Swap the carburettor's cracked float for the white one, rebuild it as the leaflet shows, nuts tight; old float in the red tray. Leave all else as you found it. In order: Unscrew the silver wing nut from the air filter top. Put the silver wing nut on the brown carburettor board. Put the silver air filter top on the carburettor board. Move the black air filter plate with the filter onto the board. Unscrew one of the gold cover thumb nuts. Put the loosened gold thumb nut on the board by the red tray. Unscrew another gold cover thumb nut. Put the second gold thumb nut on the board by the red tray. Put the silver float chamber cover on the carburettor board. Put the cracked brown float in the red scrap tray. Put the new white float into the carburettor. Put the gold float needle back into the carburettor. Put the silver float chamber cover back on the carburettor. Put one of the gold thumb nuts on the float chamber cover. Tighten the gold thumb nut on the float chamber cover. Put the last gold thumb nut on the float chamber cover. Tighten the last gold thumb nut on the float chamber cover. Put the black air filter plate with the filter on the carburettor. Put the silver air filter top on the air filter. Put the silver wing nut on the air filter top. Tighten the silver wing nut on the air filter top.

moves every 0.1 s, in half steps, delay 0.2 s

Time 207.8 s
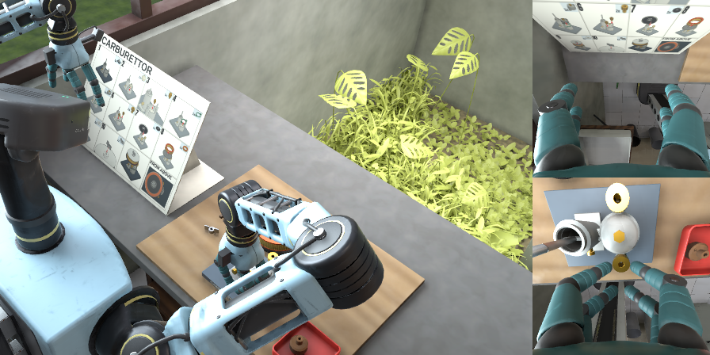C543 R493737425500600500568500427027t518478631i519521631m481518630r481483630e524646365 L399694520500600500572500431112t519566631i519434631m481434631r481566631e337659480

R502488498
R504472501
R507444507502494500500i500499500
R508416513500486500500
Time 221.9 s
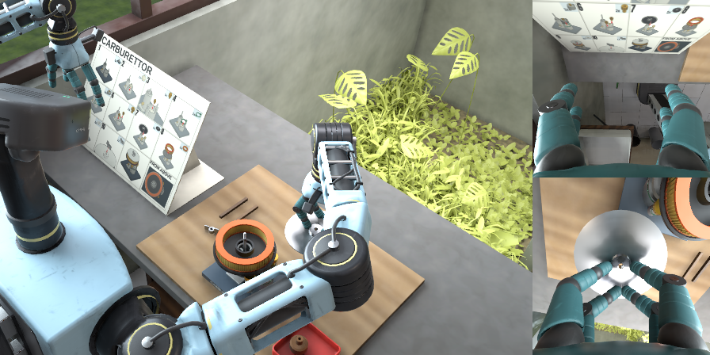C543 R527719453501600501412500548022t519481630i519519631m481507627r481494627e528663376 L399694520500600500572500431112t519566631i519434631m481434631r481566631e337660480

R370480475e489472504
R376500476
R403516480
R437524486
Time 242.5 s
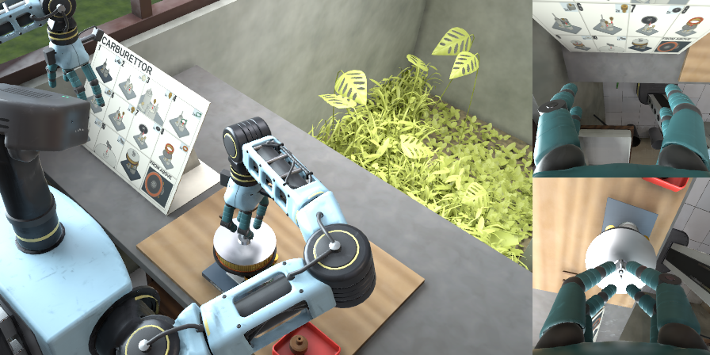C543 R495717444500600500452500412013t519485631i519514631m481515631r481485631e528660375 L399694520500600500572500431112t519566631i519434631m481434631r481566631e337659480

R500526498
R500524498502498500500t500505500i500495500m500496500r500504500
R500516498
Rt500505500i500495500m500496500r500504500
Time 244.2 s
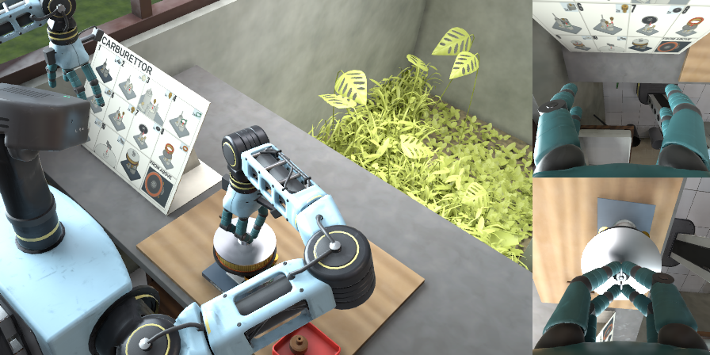C543 R495722444500600500427500432000t519493631i519507631m481507631r481493631e528661375 L399694520500600500572500431112t519566631i519434631m481434631r481566631e337659480

R499498496500612500500t500516492i500476486m500479488r500521488
R499498496500612502500
R499498496500612502500e494484499
R499498494502612500500
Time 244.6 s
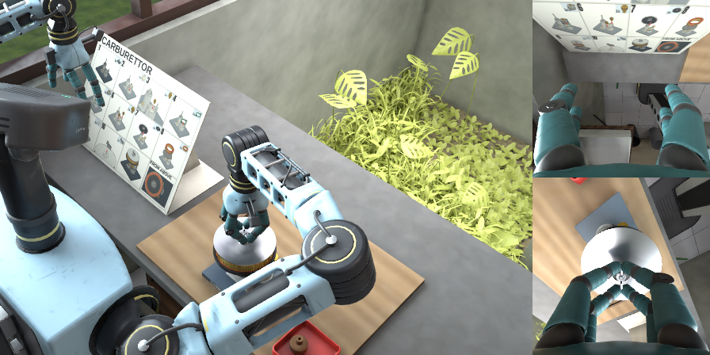C543 R495722444500600500400500501000t519493631i519507631m481507630r481493630e527659375 L399694520500600500572500431112t519566631i519434631m481434631r481566631e337659480

R497498494502606500500
R497498494500576500500
hold
hold
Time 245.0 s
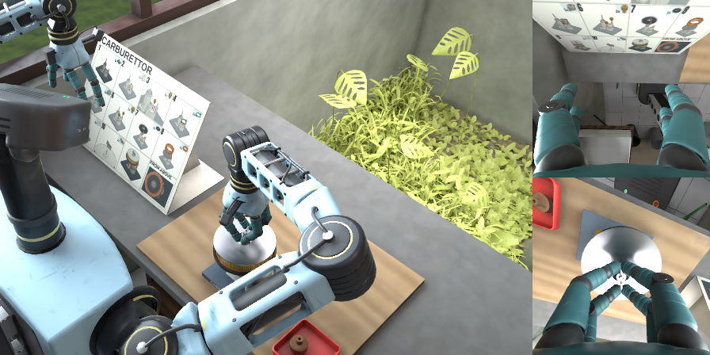C543 R495722444500600500414500552000t519493631i519506631m481507631r481494630e526656375 L399694520500600500572500431112t519566631i519434631m481434631r481566631e337660480

hold
hold
R499498496
hold
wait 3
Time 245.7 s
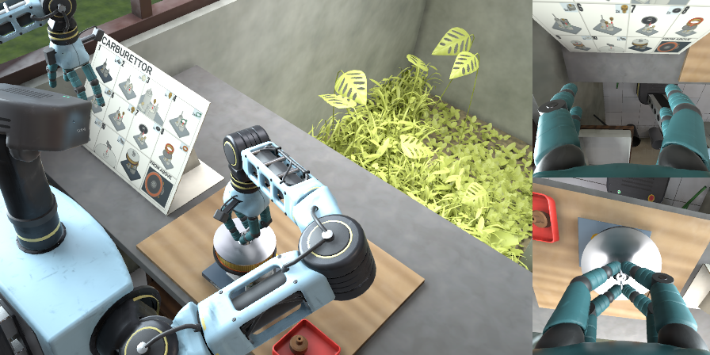C543 R495722444500600500417500556000t519493631i519506631m481507631r481494630e526656375 L399694520500600500572500431112t519566631i519434631m481434631r481566631e337660480

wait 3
Rt500512495i500484492m500484492r500514493
Rt500503499i500495498m500495498r500504498
Rt500499500i500501500m500501500r500499500
Rt500497500i500503500m500503500r500497500
Rt500495500i500506500m500505500r500495500
Rt500492499i500509499m500508499r500491500
R502500498i500507500m500506500r500493500
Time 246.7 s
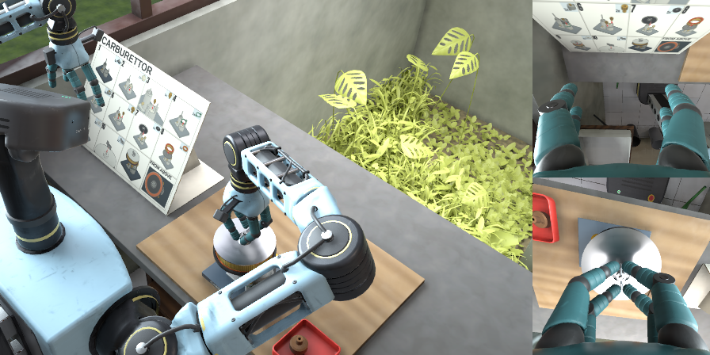C543 R495722444500600500417500556004t519489632i519510631m481511631r481491631e526656375 L399694520500600500572500431112t519566631i519434631m481434631r481566631e337660480

Rt500497500i500504500r500496500
R501496496t500494500i500507500m500507500r500493500
R498482490t500483500i500518500m500518500r500482500
R497462480t500472500i500528500m500528500r500471500
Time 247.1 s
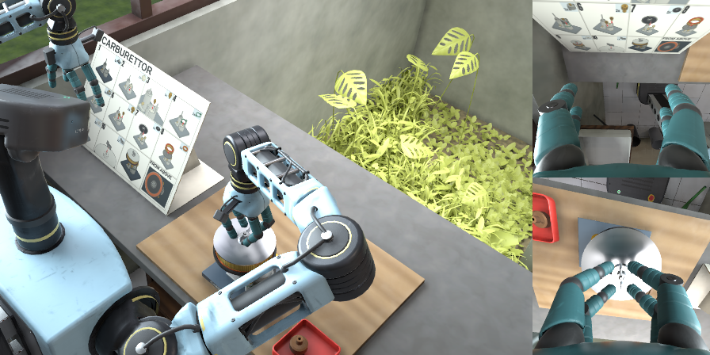C543 R495722444500600500417500556019t519482631i519517631m481517631r481483631e526656375 L399694520500600500572500431112t519566631i519434631m481434631r481566631e337659480

R498434464t500466500i500535500m500536500r500464500
R501412447t500470501i500536500m500536500r500464500
R503400433t500478499i500525499m500525499e503466435
R504402426500500500500e500468431
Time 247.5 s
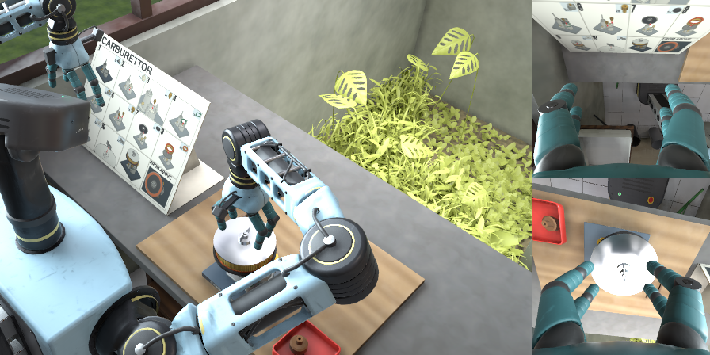C543 R495710438500600501417500556100t519442632i519558633m481558632r481442632e527653369 L399694520500600500572500431112t519566631i519434631m481434631r481566631e337660480

R503424437e499476443
R502450453
R502476473
R502490488
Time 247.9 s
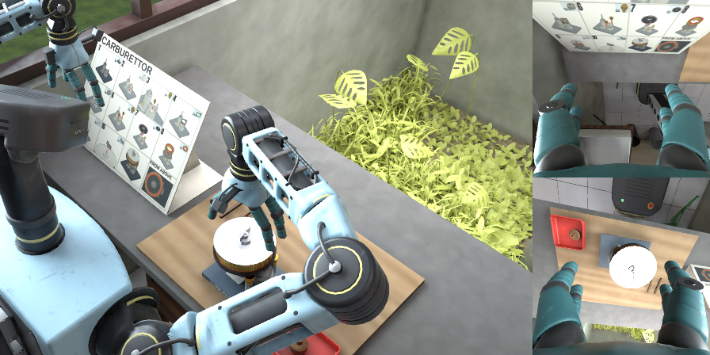C543 R495698429500600501417499556112t519434631i519565631m481566631r481434631e527649358 L399694520500600500572500431112t519566631i519434631m481434631r481566631e337660480

hold
hold
hold
hold
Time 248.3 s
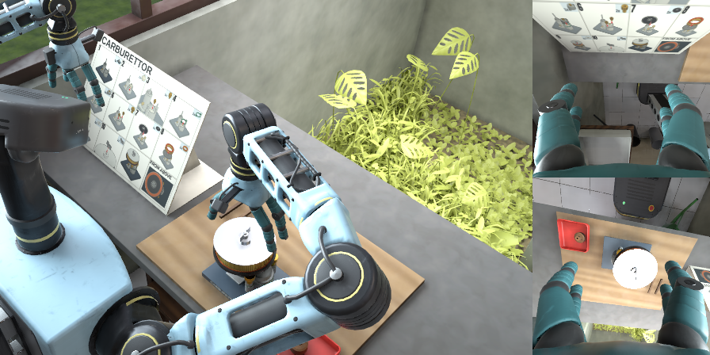C543 R495697427500600500417500556112t519434631i519566631m481566631r481434631e527648358 L399694520500600500572500431112t519566631i519434631m481434631r481566631e337659480

hold
hold
hold
hold
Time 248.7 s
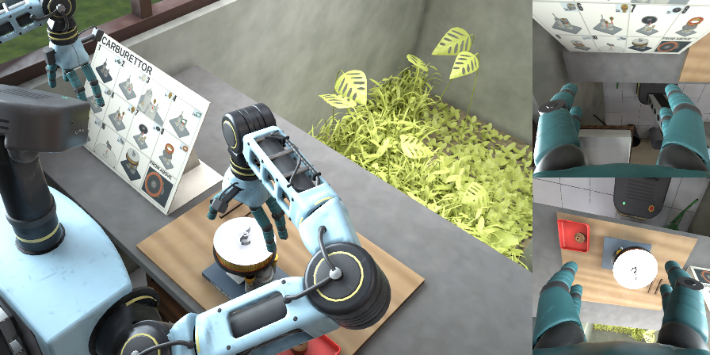C543 R495697427500600500417500556112t519434631i519566631m481566631r481434631e527648358 L399694520500600500572500431112t519566631i519434631m481434631r481566631e337660480

hold
hold
hold
hold
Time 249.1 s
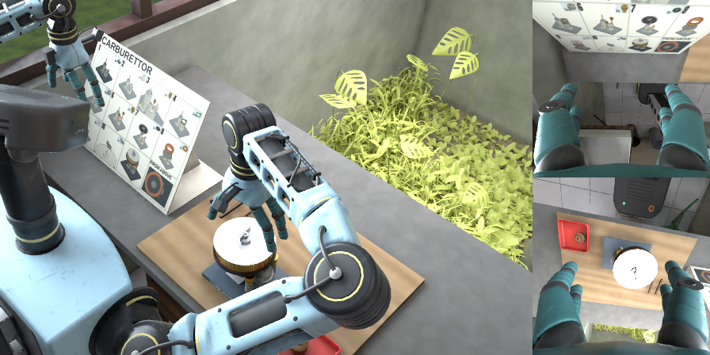C543 R495697427500600500417500556112t519434631i519566631m481566631r481434631e527648358 L399694520500600500572500431112t519566631i519434631m481434631r481566631e337660480

done
